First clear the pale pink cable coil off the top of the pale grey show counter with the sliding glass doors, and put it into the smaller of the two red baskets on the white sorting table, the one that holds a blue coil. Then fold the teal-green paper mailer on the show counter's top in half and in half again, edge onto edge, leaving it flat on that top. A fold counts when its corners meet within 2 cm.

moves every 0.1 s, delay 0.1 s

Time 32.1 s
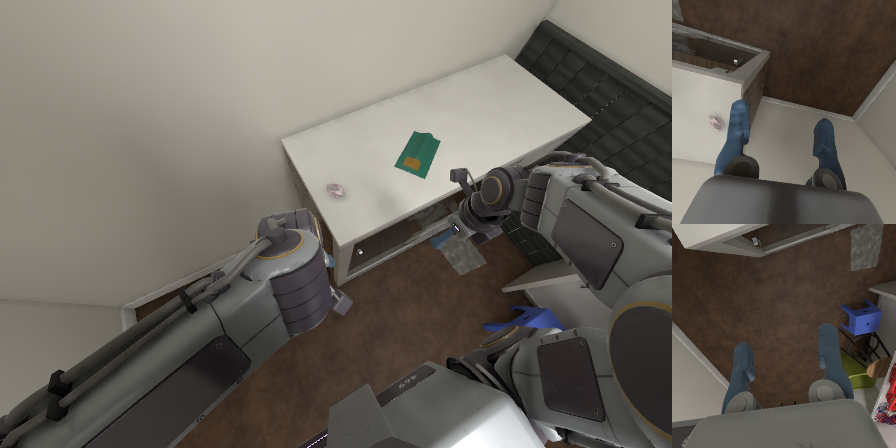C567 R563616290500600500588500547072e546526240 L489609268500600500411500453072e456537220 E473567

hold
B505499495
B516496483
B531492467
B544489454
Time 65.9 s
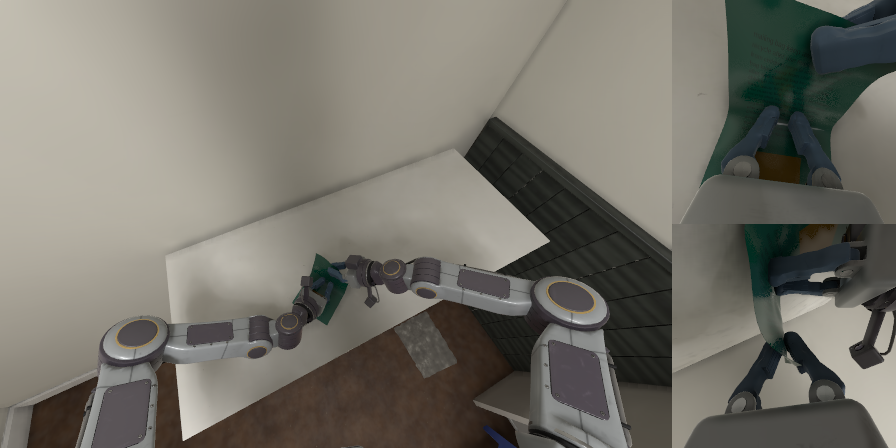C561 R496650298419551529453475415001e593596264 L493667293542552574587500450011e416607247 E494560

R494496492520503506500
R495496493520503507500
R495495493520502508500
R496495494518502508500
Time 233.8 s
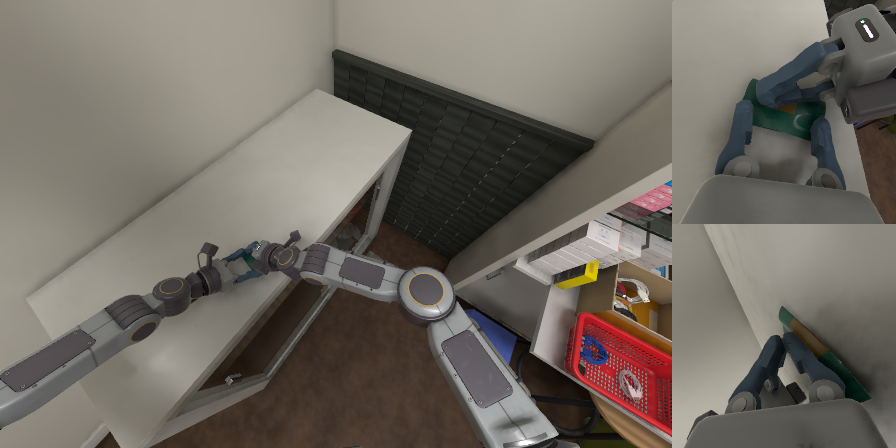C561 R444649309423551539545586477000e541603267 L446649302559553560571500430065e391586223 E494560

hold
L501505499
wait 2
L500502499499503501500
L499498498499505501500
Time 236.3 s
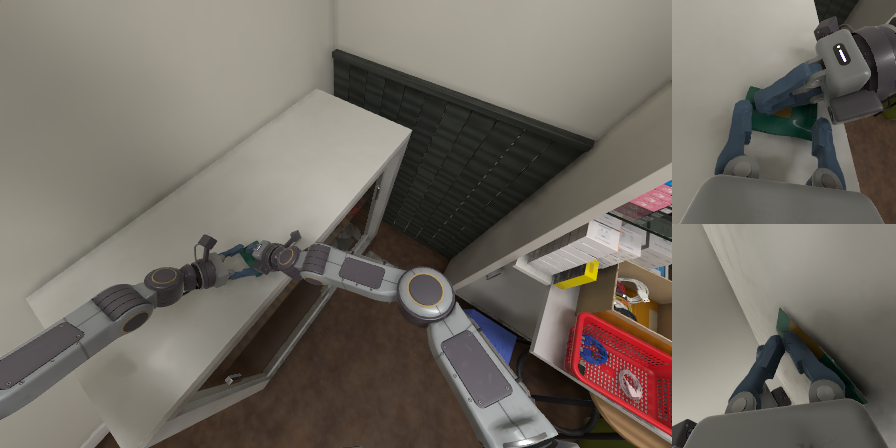C561 R444649310424551539546586477000e541603267 L446646302562557553565500424067e392583224 E494560

L498510498
L497506496
L496504496
L496503496
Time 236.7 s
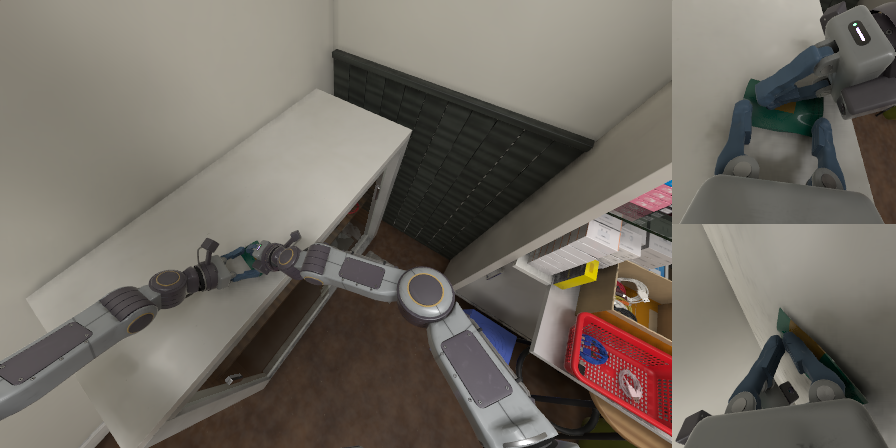C561 R444649310424551539546586477000e541603267 L445649301562557554565500424067e392584224 E494560

R502501500 L497504497
R502496500
R503491500
R505486500500502500500 L499503498499500500497
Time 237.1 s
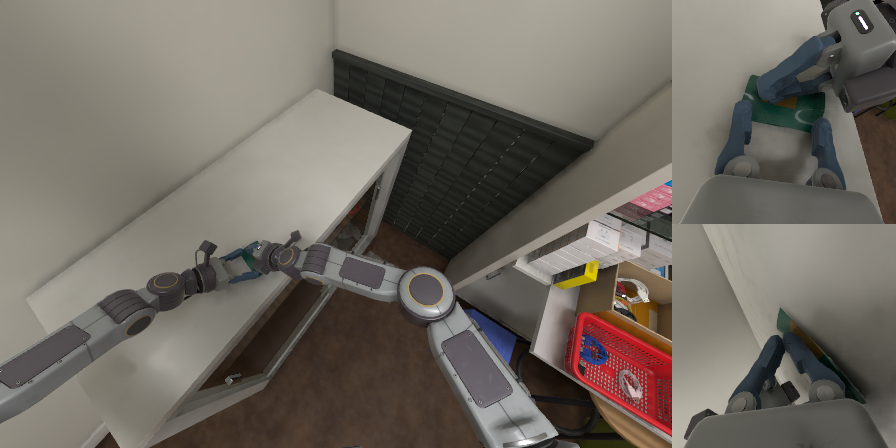C561 R444649310424551539546586477000e541603267 L445650301563557554565500424067e392584223 E494560

R509486502500503500500 L499503499499500500496
R515490504500506500500 L500503499499500501509
R520495505500508500500
R522501506500509500500
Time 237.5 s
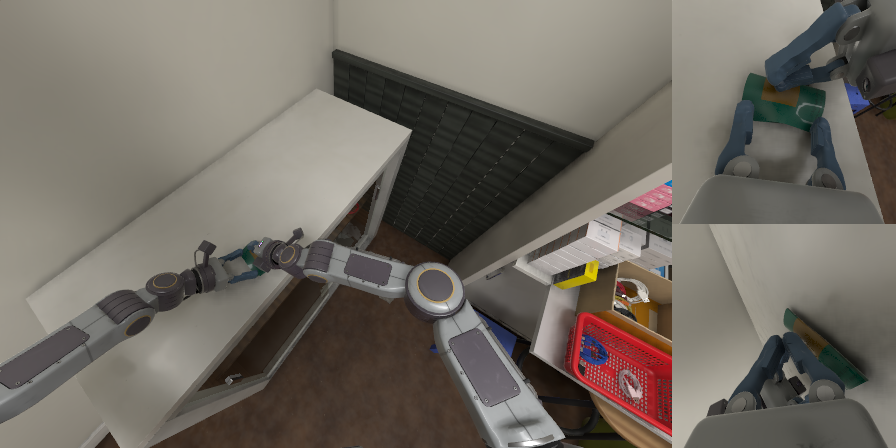C561 R447644310425551542545586475000e544600269 L444649301563557554565500424063e392584223 E494560

R520505506500508500500
R513508504500506500500
R507511502
R503513501
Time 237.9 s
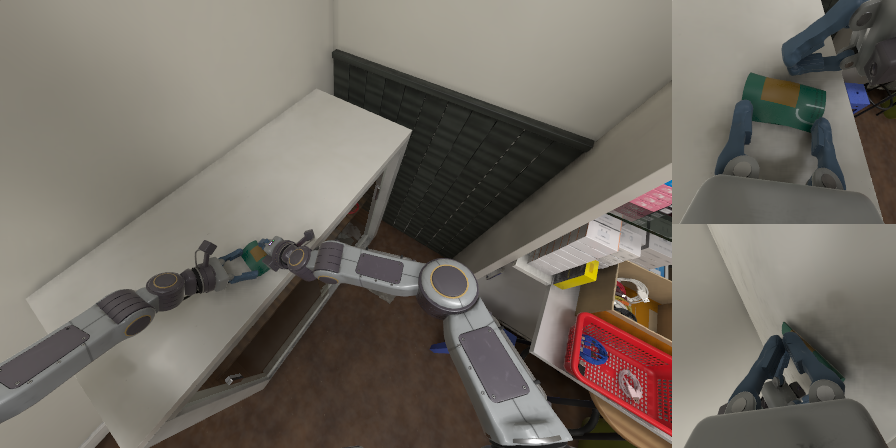C561 R454645312429551549542586471000e549600270 L444650301562557554565500424066e392584223 E494560

R502512500
R501508500
hold
hold
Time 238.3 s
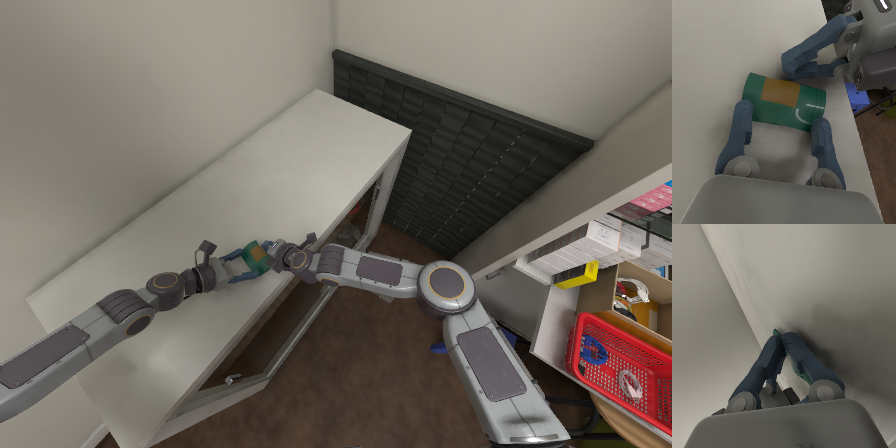C561 R455649313430551550542586471000e549602270 L444650301562557554565500424066e392584223 E494560

R500501499
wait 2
R499501498
R497501496
R495501495 L501503499
R495501495 L502503500
